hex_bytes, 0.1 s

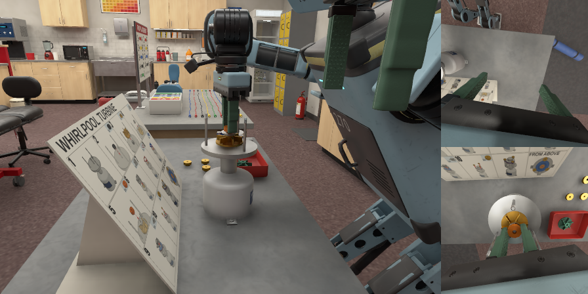R 23 163 628, 1 100 0, -30 1 96, 26. L 123 27 260, 0 100 0, -4 0 -100, 110. Base. Camera 375, 0 32 95, 100 -1 0

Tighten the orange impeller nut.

8008008007F6805A8DD95800800800800800800000800800800
